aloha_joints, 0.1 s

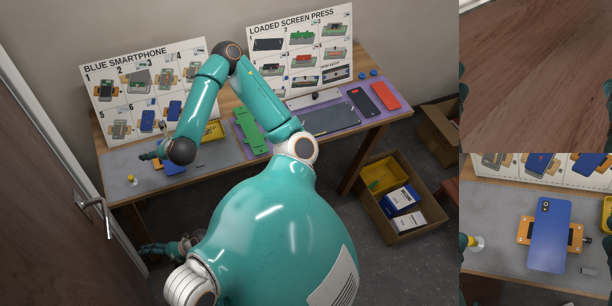R joints 152 42 -83 125 -92 104 41, 436 -25 956, 63 -22 -74, -32 -95 0, 126, tips 0 -75 145, 12 74 146, -12 74 147. L joints 7 2 -35 132 -59 -96 35, 313 204 593, 47 53 -71, -80 -8 -59, 126, tips 0 75 145, 12 -74 147, -12 -74 147. Torso joints 304. Base. Camera -115 340 1903, 34 -42 -84, -77 -63 1
[0.126, 0.030, -0.619, 2.299, -1.029, -1.671, 0.610, 1.00, 0.000, 0.075, 0.145, 0.012, -0.074, 0.147, -0.012, -0.074, 0.147, 2.658, 0.734, -1.441, 2.186, -1.610, 1.822, 0.707, 1.00, 0.000, -0.075, 0.145, 0.012, 0.074, 0.146, -0.012, 0.074, 0.147, 0.304, 0.000, 0.000, 0.000]

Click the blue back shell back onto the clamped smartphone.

done
